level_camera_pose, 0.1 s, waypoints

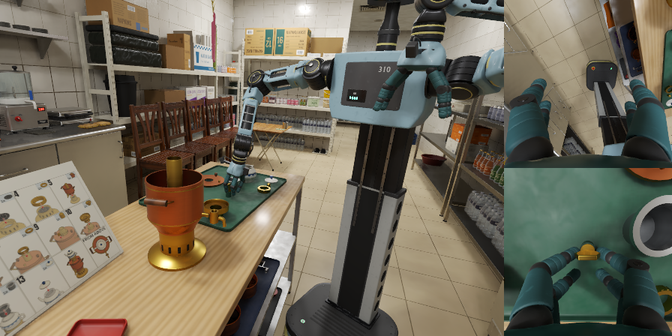R -63 468 1128, -17 98 8, 44 0 90, 22, tips 19 -19 131, 19 19 131, -19 20 131, -19 -19 131. L 355 46 625, 0 100 0, -71 0 70, 112, tips 19 66 131, 19 -66 131, -19 -66 131, -19 66 131. Base. Camera 510, 1 31 95, 100 -5 0
R484617532483598508544500590022t500500500i500500500m500500500r500500500 L589511406500600500429500570112t500500500i500500500m500500500r500500500 B500500500

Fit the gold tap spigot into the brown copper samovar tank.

R484617532483598509545500589013t500504500i500495500m500495500r500505500 L589512406500600500429500570112
